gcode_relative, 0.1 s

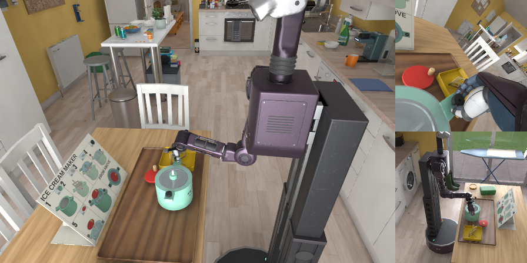R 429 -251 155, 0 0 -100, 47 -88 0, 20, tips 13 23 104, 20 55 105, 5 55 106, -8 36 47, -18 35 43. Base. Camera 164 677 956, 14 -82 -56, -99 -16 -2

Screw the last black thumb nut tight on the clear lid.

G91 G1 X-0.1 Y0.3 Z0.1 A0.0 B0.0 C0.0 S5.5
M100 (thumb) -0.9 -4.8 2.1
M100 (index) -0.1 2.7 1.3
M100 (middle) -0.1 2.6 1.5
